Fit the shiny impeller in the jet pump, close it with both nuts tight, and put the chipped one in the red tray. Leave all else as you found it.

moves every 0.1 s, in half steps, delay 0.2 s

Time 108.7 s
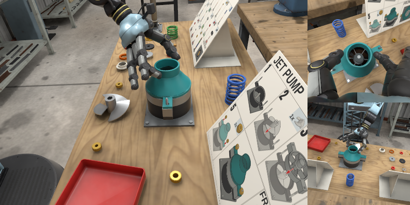C539 R506594414561570463448500415089t500443676i530625657m500555678r470624657e380474476

Rt500502500m500498500
Rt500505500m500495500
Rt500509500m500491500
Rt500511500m500489500
Rt500504500i500499501m500494500
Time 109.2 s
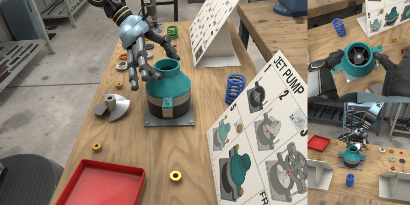C539 R506594414561570463448500415084t500445676i530625657m500552678r470624657e381475476

Rt500512499i500495504m500479497r500495504
Rt500524495i500493506m500461490r500493506
Rt500533492i500493506m500449483r500493506
Ri500492506r500492506
R500496500t500535491i500492506m500448482r500492506
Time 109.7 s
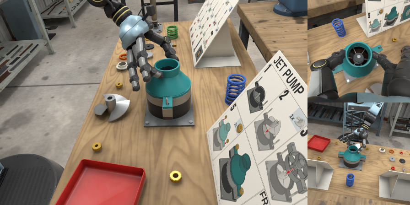C539 R506594414561570463448500415071t500452676i530620661m500546678r470620661e381475476

R500490500t500533492i500492506m500450483r500492506
R500480500t500532492i500492505m500451484r500492505
R499472501t500531493i500492505m500453485r500492505
R499466501t500530493i500492505r500493504
R500462500i500492504m500454486r500492504
